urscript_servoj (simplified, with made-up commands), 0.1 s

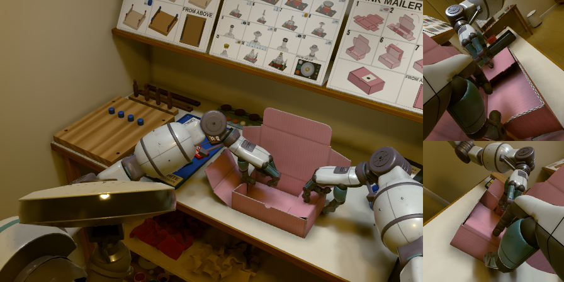R joints 116 45 -73 77 125 -74 -64, 826 -171 899, 0 22 -97, -2 97 22, 22, tips 21 31 153, 22 92 155, 9 54 93. L joints 96 30 -45 86 94 -70 -47, 832 10 885, 14 -29 -95, -6 95 -30, 25, tips 25 -24 132, 25 -84 135, 9 -54 92. Torso joints 282. Base. Camera -223 -468 1852, 69 44 -57, 54 -84 0
right: servoj([2.0199, 0.7824, -1.2768, 1.3435, 2.1800, -1.2829, -1.1257])
right: rq_move(207)
right: set_thumb([0.021, 0.031, 0.153])
right: set_index([0.022, 0.092, 0.155])
right: set_middle([0.009, 0.054, 0.093])
left: servoj([1.6752, 0.5170, -0.7870, 1.5058, 1.6368, -1.2228, -0.8183])
left: rq_move(202)
left: set_thumb([0.025, -0.024, 0.132])
left: set_index([0.025, -0.084, 0.135])
left: set_middle([0.009, -0.054, 0.092])
set_torso([0.282])
set_base([0.000, 0.000, 0.0000])

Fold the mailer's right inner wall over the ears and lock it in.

right: servoj([2.0803, 0.7472, -1.3452, 1.3531, 2.0514, -1.3202, -1.0448])
right: rq_move(211)
right: set_thumb([0.022, 0.031, 0.153])
right: set_index([0.022, 0.088, 0.155])
left: servoj([1.6417, 0.5132, -0.7721, 1.4921, 1.6562, -1.1964, -0.8532])
left: rq_move(193)
left: set_thumb([0.029, -0.020, 0.133])
set_base([0.000, 0.000, 0.0001])
